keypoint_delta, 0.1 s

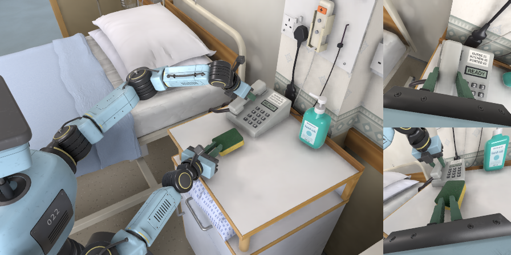R 34 774 719, 58 17 79, 80 0 -59, 14. L 166 730 937, 53 74 40, 61 -1 -79, 40. Camera 812, -4 69 73, 100 6 0

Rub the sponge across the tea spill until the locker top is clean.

R491501505503500499496500504 L500501500497500505504500496
